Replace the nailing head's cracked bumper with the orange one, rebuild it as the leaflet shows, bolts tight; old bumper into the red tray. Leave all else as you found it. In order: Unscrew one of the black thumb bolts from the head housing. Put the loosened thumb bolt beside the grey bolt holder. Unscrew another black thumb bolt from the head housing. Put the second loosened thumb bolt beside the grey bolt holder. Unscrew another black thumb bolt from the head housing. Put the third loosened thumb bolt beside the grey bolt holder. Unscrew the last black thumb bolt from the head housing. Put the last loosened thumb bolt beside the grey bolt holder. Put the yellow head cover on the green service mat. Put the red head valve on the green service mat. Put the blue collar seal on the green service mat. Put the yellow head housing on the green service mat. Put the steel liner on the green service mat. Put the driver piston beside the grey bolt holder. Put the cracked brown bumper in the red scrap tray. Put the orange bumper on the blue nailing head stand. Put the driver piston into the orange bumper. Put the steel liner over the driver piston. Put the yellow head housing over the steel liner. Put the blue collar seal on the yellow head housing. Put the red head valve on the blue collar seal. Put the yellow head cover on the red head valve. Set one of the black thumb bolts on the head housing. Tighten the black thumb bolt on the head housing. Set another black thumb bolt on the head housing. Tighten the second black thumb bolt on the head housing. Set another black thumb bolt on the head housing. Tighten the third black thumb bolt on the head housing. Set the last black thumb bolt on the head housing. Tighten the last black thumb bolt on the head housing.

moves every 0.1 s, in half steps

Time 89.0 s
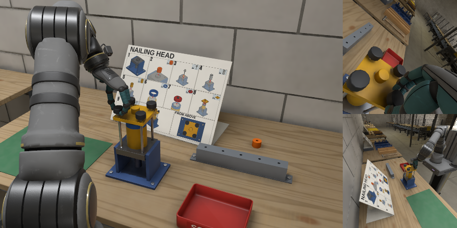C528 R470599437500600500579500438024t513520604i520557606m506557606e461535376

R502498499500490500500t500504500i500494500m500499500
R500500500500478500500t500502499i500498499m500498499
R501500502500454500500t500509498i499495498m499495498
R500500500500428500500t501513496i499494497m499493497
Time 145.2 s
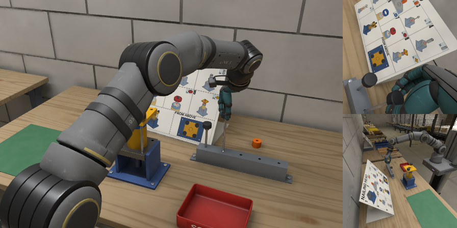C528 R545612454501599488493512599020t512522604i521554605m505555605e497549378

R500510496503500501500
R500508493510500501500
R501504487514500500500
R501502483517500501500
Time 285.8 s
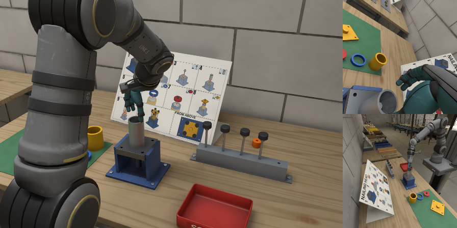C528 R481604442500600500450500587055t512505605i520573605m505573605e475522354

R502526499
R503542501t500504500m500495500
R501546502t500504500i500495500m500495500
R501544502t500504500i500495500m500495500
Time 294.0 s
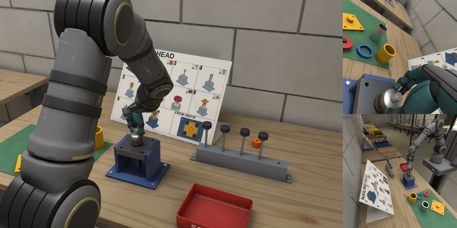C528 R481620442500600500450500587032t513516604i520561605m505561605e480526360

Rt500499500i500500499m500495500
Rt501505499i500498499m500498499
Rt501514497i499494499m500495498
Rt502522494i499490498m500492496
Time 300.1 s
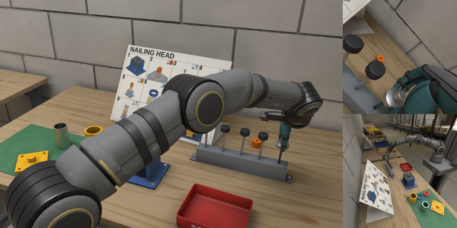C528 R584626436499600501533500594029t513518604i520560605m506559605e515561369

R500538500
R500536500
R500530500
R500520500
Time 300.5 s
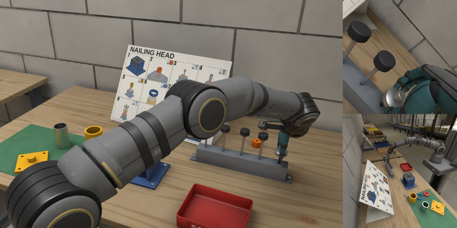C528 R584632436499600501533500594029t513518604i520560605m506559605e515564369

hold
hold
hold
R500500500500498500500t501507499i499496499m500497499
Rt500499500i500499500m500499500
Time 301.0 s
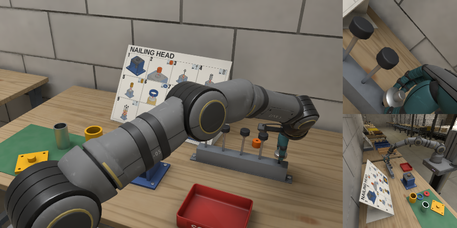C528 R584633436499600501533500594029t513517604i520560605m506559605e516565369

Ri500501500m500501500
R500498500t500499500i500502500m500502500
R499486498t500499500i500503500m500503500
R500470500t500498500i500503500m500503500
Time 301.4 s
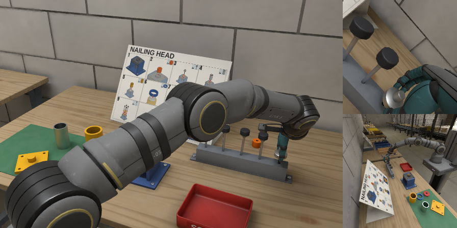C528 R584633436499600501532500595034t513515604i520562605m506561605e516565369

R500450500t500494500i500506500m500507500
R500442500t500495500
R500456500t500497500
R500476500
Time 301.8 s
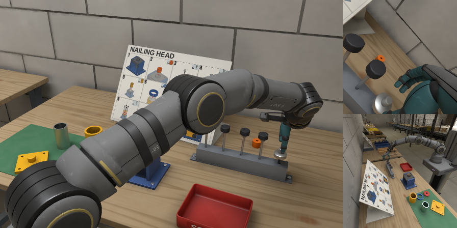C528 R584625436499600501532500595044t513510604i520567605m506567605e515561368

hold
hold
hold
hold
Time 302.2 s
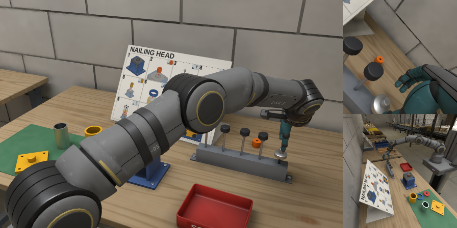C528 R584624436499600501532500595045t513510604i520568605m506568605e515561368

R500478500t500502500i500499500m500499500
R497454499499498498500
R486430500499496498500
R468424501499492498500
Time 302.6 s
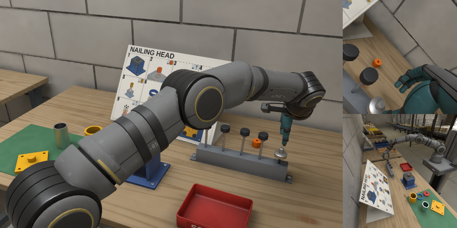C528 R583618436499600500531500595042t513512604i520567605m506567605e513558368

R434444504499484498500e453426496
R400470506499476498500
R374494506500472500500
R365502507498468501500
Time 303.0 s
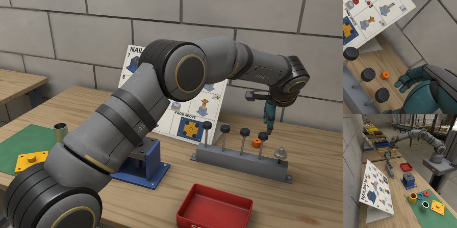C528 R569611437501600500520500598042t513512604i520567605m506567605e505544367

R362506506498468501500
R363506508498468501500
R363506508499468503500
R363508508499466503500
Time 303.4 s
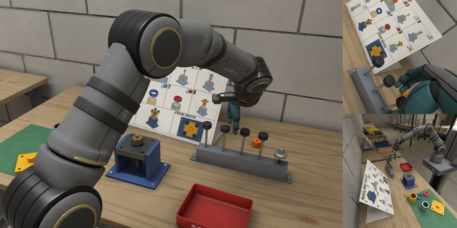C528 R545612438501600500502500600042t513512604i520567605m506567605e496534363

R363510508499466503500
R365510507500468500500
R377510506500470500500
R390510505500474500500
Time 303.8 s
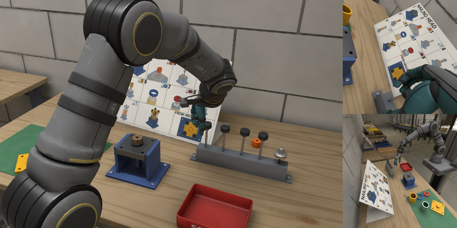C528 R522614440501600500482500598042t513512604i520567605m506567605e489528359

R413510505498478501500
R425510505498482501500
R418510504499480503500
R397512505501476502500
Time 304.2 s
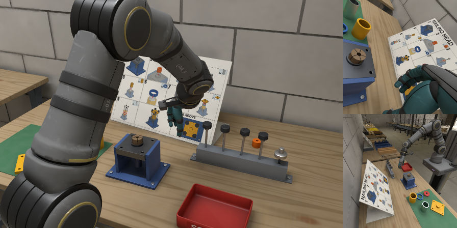C528 R507615440501600500470500595042t513512604i520567605m506567605e485526358

R378516505500472500500
R377516506500470500500
R394514505498474501500
R422510504498482501500
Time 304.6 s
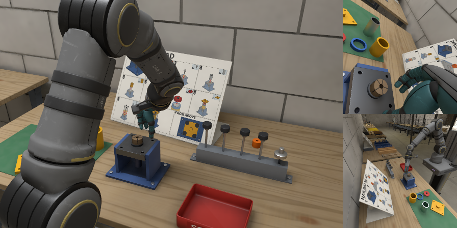C528 R486618441500600500454500589042t513512604i520567605m506567605e482525359

R456506502500490500500
R481502500
R496498500501498502500
hold
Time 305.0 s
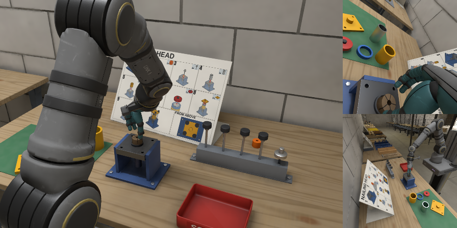C528 R480619441500600500451500587042t513512604i520567605m506567605e480525359

hold
R503512501t500503500i500497500m500497500
R503524501t500505500i500495500m500495500
R503532501m500495500
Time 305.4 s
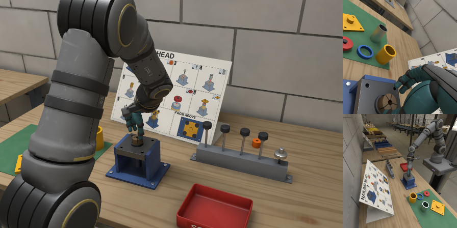C528 R480621442500600500450500587038t513514605i520565605m506564605e481526360

R503530501t500504500i500495500m500495500
R502522499t500504500i500495500m500495500
Rt500504500i500495500m500495500
Rt500504500i500495500m500495500
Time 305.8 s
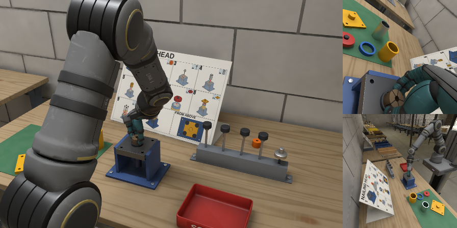C528 R481625442500600500450500587027t513519605i520559605m506558605e483528362

R502500499t500501500i500495500m500495500
Rt500499500i500495500m500500499
Rt500505499i499499500m500498499
Rt501513497i499497499m500496498
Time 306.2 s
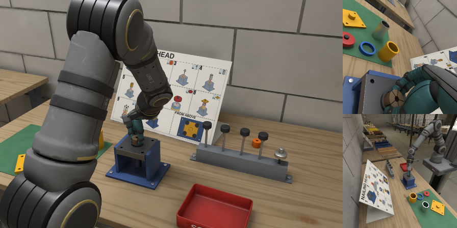C528 R481625441500600500450500587025t513518605i521555606m506557605e483528362

Rt501517496i499495498m499493498
Rt501512497i499495498m499495498
Rt501511497i499494498m500494498
Rt501511497
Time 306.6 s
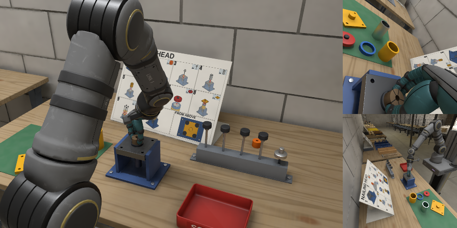C528 R481625441500600500450500587022t513521604i520556605m505556605e483528362

R500486500t501512497i499493498m500494498
R502466499
R511450491500504500500
R529446475500510500500t501513497m500493498
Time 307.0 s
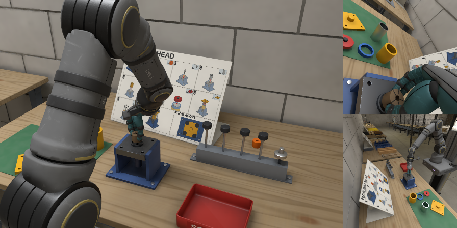C528 R481620441500600500451500587022t513521604i520556605m505556605e481526360

R554464454500520500500
R578490432500528500500t501514496
R586512423500532500500
R584522424498530501500i499493498
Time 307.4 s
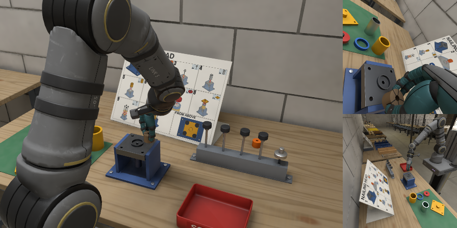C528 R492617431500600501464499593022t513521604i520556605m505556605e480522351

R573522435498526501500
R560520448497522499500t500515496i499492498
R560520446499524498500m500493497
R572526434499528498500
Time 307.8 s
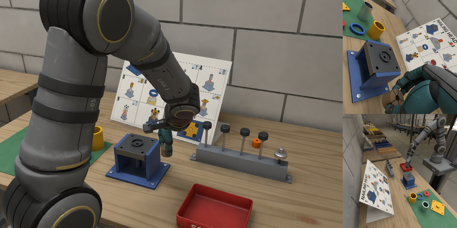C528 R504621421500600500478500598021t513522604i520556605m506556605e481521348

R588530421500532500500m499492497
R597534413500536500500
R600534411500536500500e525504494
R599536410500538500500
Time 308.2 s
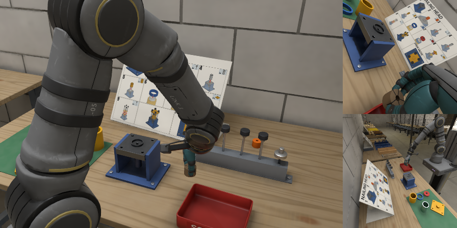C528 R517625409500600500496500600021t512522604i520556605m505556605e485521345

R589546420500534500500
R571564437497528499500
R547580459497516499500
R523586481499508498500
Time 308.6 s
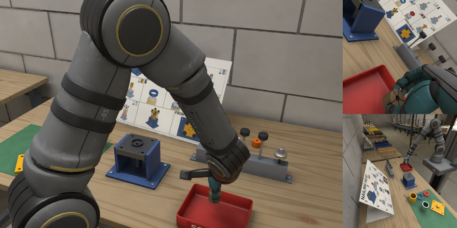C528 R532636395500600500515500599021t512522604i520556605m505556605e493525347

R507578493
R500562500
R500540500
hold
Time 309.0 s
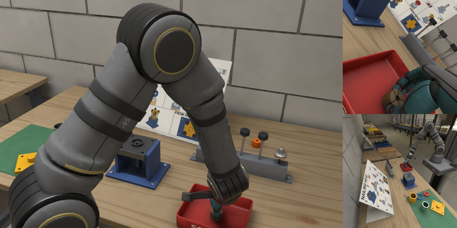C528 R533648394500600500517500599021t512522604i520556605m505556605e502531350

Rt502516496
hold
hold
Rt501508498i499496499m500496499
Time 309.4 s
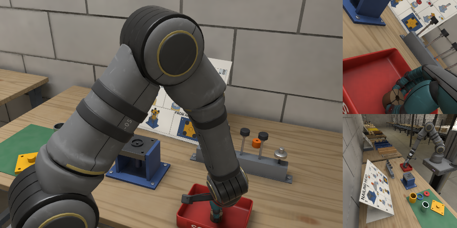C528 R533649394500600500517500599021t513522604i520556605m505556605e502532351

R501500502500498500500t499500500i500499500m500499500
Rt500499500i500501500m500501500
R501498502t500499500i500502500m500502500
R500490500t500499500i500503500m500503500
